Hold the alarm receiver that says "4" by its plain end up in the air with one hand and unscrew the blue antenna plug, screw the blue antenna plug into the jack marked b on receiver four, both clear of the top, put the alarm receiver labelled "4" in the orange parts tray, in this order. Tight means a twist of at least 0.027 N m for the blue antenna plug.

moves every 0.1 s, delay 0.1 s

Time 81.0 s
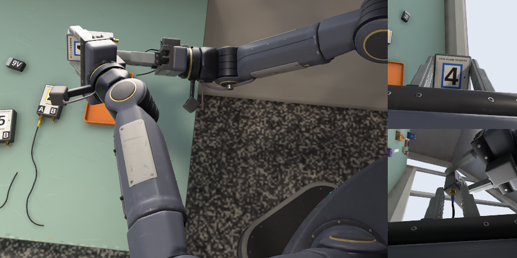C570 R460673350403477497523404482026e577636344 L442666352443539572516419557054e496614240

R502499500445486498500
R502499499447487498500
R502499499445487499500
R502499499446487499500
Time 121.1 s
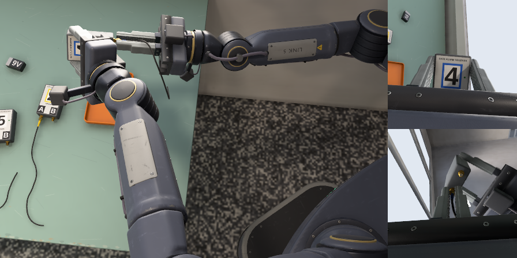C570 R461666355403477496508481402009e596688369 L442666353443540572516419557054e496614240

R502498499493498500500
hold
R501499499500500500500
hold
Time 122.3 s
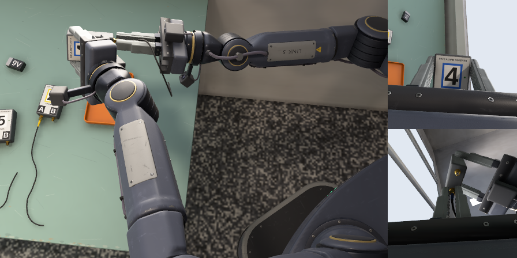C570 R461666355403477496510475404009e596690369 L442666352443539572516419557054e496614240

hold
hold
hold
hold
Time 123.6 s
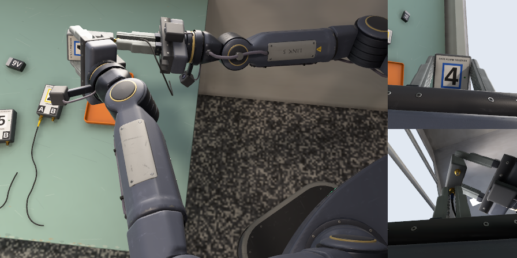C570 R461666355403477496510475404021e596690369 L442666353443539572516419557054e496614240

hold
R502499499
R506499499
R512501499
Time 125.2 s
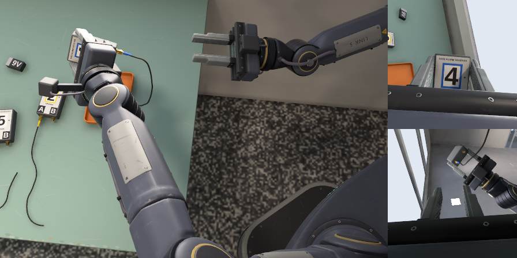C570 R498675356403477496502509400033e628681386 L442670353457546578537431561054e502606247

L503507499490515507500
L503508499490515507500
L502510499490516507500
L502509499490516506500
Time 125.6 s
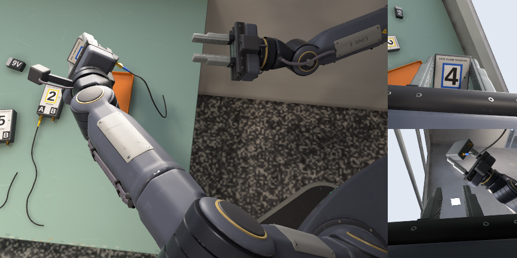C570 R498675356403477496502509400033e628681386 L443674353470553579558444560054e505604255

L502508499490515506500e496506511
L502508499490515507500
L502509499490515507500
L502508499490516507500
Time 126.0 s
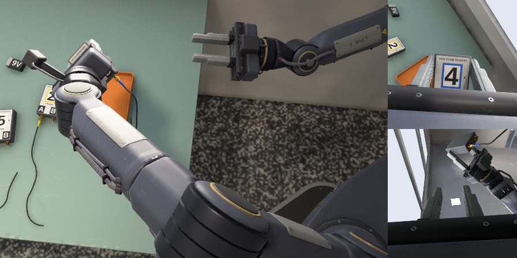C570 R498675356403477496502509400033e628681386 L443678353482563576575459552054e504606260

L502508499491515507500
L502508498490515507500
L502508498490515506500
L501508498490516507500
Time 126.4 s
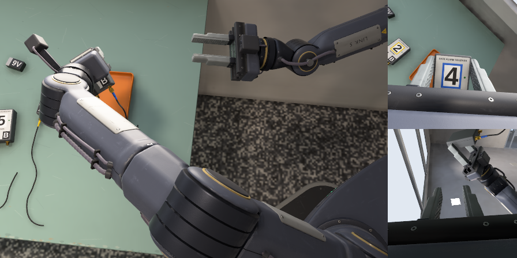C570 R498675356403477496502509400033e628681386 L444682353492572569589474538054e502609264

L501508498491515507500
L501508498490515507500
L502508498490515507500
L502508498490515506500
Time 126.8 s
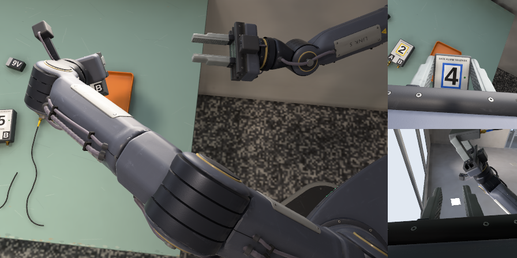C570 R498675356403477496502509400033e628681386 L443686352499581558597488519054e500612270

L500509498491515506500
L500511499491514506500
L502517502493511505500
L502525506495508504500
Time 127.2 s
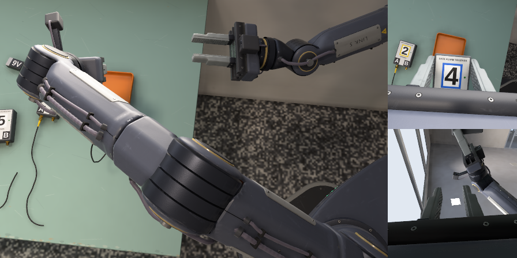C570 R498675356403477496502509400033e628681386 L443691352503588547600498499054e499617276

L501533509497504502500
L501539512
L502542514
L502542514
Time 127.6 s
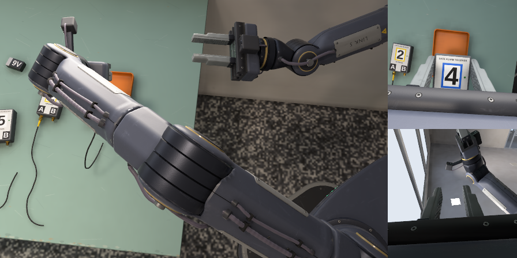C570 R498675356403477496502509400033e628681386 L443706356503590543600499493054e495626282

L502541513
L502538512
L502530509
L501520507
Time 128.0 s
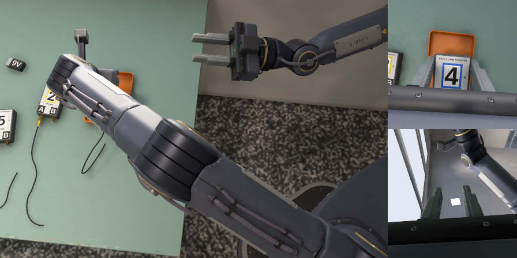C570 R498675356403477496502509400033e628681386 L444724362503590543600499493054e493637288

L501510503
hold
hold
hold
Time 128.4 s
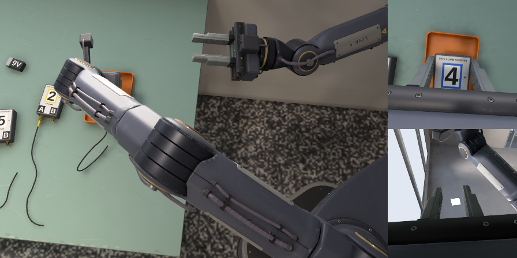C570 R498675356403477496502509400033e628681386 L444728363503590543600500494054e493639289

hold
hold
hold
hold
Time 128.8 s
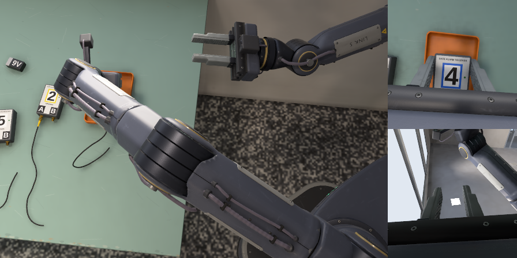C570 R498675356403477496502509400033e629681386 L444728363503590543600500494054e493639289

hold
hold
hold
hold
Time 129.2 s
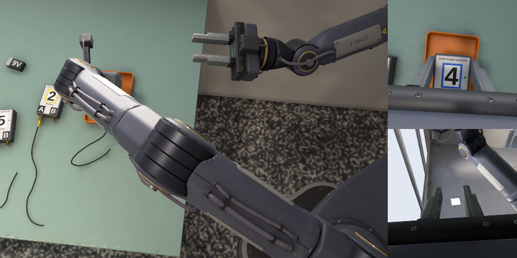C570 R498675356403477496502509400033e628681386 L444728363503590543600500494054e493639289

hold
hold
hold
hold
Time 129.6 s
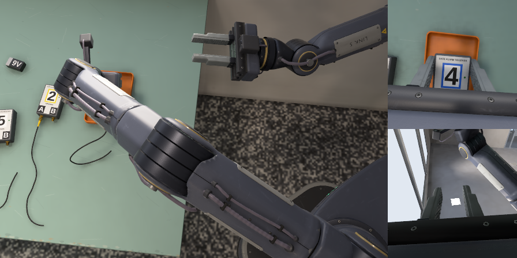C570 R498675356403477496502509400033e628681386 L444728363503590543600500494054e493639289

hold
L501504503500501501500
L501509508
L502516512499500500500
L502519512499500500500
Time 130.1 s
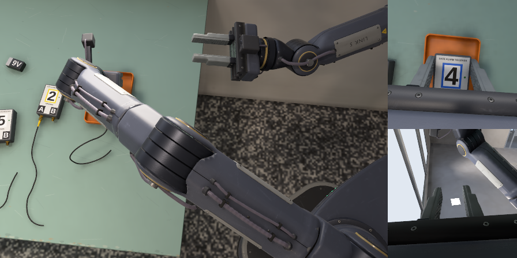C570 R498675356403477496502509400033e628681386 L444732366503590543600500493054e493644292

L502520508
L501517504
L501511501
L501507500
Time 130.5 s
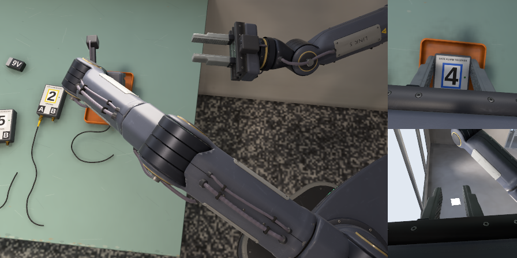C570 R498675356403477496502509400033e628681386 L444740369503591542600500493054e492651295

L500502499
hold
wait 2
L502500499500500500514
hold
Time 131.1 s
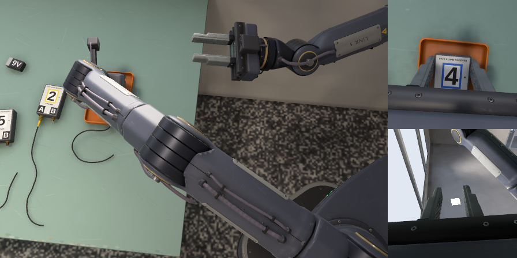C570 R498675356403477496502509400033e629681386 L444740369503590542600500493054e492652295

hold
hold
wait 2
L501496499
L501492499
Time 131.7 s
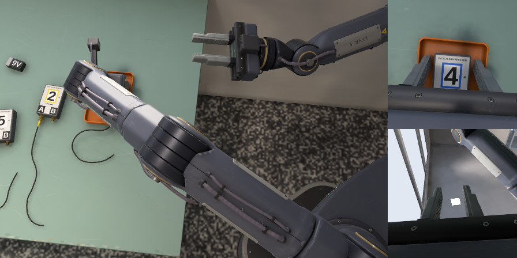C570 R498675356403477496502509400033e628681386 L444741369503591542600500493068e492652295

L501483498
L502474496
L504464494
L506457492e504468489
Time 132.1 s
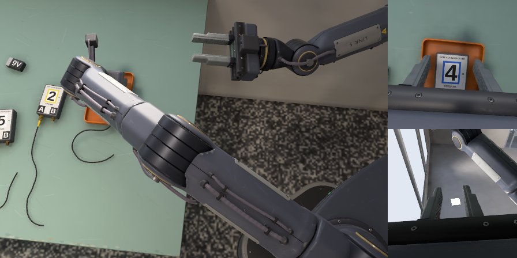C570 R498675356403477496502509400033e629681386 L444733368503590543600500493068e493643293

L508450490e506464486
L511447488e509461484
L512448488
L511450488
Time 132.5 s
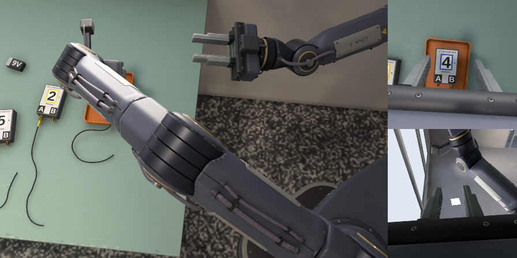C570 R498675356403477496502509400033e629681386 L448712364503590543600500493068e497626285

L509460490
L506470493
L504483496
hold
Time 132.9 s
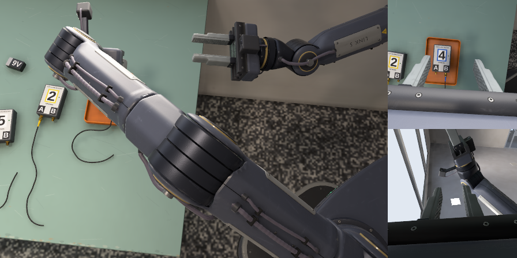C570 R498675356403477496502509400033e628681386 L450697360503590543600500493068e501618281

L502498499
hold
hold
hold
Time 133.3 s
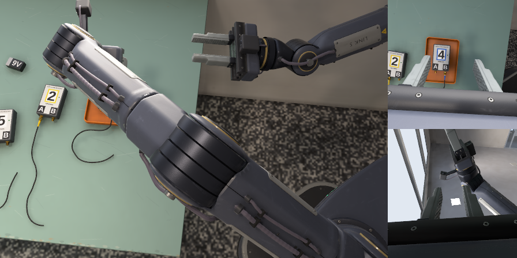C570 R498675356403477496502509400033e628681386 L451696360503591542600500493068e501618281

hold
hold
hold
hold
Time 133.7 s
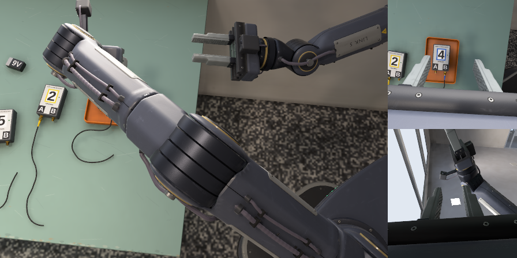C570 R498675356403477496502509400033e628681386 L451696360503591542600500493068e501618281

hold
hold
hold
hold
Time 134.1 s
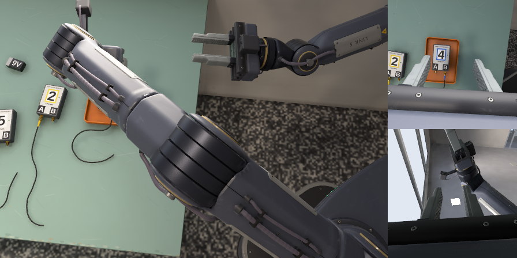C570 R498675356403477496502509400033e628681386 L451696360503590542600500493068e501618281

done
